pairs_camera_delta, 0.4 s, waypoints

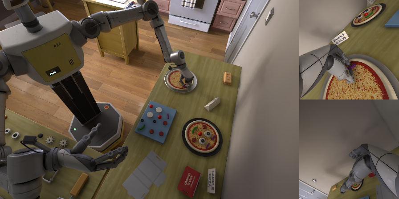R -123 119 501, 66 -52 54, 74 55 -37, 104, tips 9 -10 133, 25 112 135, 7 113 135, -11 113 131. L 264 -110 1219, 1 56 83, -74 -55 38, 8, tips 17 -33 122, 18 -68 124, 7 -47 80, -11 -44 71. Camera 1831, 0 -54 -84

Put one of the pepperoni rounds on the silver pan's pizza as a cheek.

R: position x=+0 y=+0 z=+0 rotation rx=+0.0 ry=+0.1 rz=+0.0 | L: position x=-6 y=-10 z=-41 rotation rx=+0.0 ry=+0.5 rz=+0.9 grip=+14 thumb thumb_x=-1 thumb_y=+10 thumb_z=+0 index index_x=-1 index_y=-10 index_z=+0 middle middle_x=+0 middle_y=+0 middle_z=+0 ring ring_x=+0 ring_y=+0 ring_z=+0
